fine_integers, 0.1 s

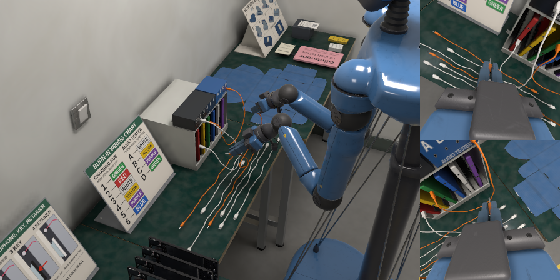R 508 -199 188, 67 -29 -69, -40 -91 0, 8. L 497 68 164, 72 26 -64, 34 -94 0, 8. Base. Camera -48 1467 1395, 33 -71 -62, -91 -41 -1
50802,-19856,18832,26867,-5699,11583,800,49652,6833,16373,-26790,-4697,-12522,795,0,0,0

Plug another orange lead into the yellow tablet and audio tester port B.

51889,-19560,20881,27470,-3846,12240,0,49827,3875,16646,-27622,-2632,-12910,46,6,6,1
